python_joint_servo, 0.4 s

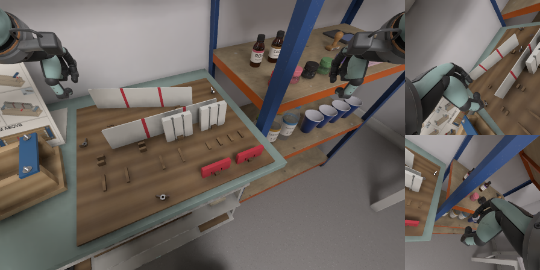R joints 99 90 -61 125 113 -103 102, 461 -255 256, 1 -1 -100, 99 -17 1, 15, tips 14 20 90, 14 59 91, 5 37 62. L joints 118 91 -85 125 111 -94 100, 462 267 251, 1 -1 -100, -98 -17 -1, 16, tips 14 -19 91, 14 -59 91, 5 -37 62. Torso joints 210. Base. Head 0 40. Camera 154 10 469, 65 -1 -76, 0 -100 1
right.servo_j([1.731, 1.574, -1.073, 2.185, 1.980, -1.796, 1.778])
right.gripper.move(0.015)
right.move_thumb(0.014, 0.020, 0.090)
right.move_index(0.014, 0.059, 0.091)
right.move_middle(0.005, 0.037, 0.062)
left.servo_j([2.067, 1.592, -1.476, 2.188, 1.942, -1.643, 1.740])
left.gripper.move(0.016)
left.move_thumb(0.014, -0.019, 0.091)
left.move_index(0.014, -0.059, 0.091)
left.move_middle(0.005, -0.037, 0.062)
torso.move(0.210)
base.move(0.000, 0.000, 0.000)
head.move(0.001, 0.699)

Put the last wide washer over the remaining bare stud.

right.servo_j([1.741, 1.577, -1.072, 2.197, 1.990, -1.807, 1.793])
left.servo_j([2.071, 1.607, -1.473, 2.200, 1.946, -1.644, 1.739])
left.gripper.move(0.017)
base.move(0.066, -0.074, -0.060)
head.move(-0.001, 0.699)
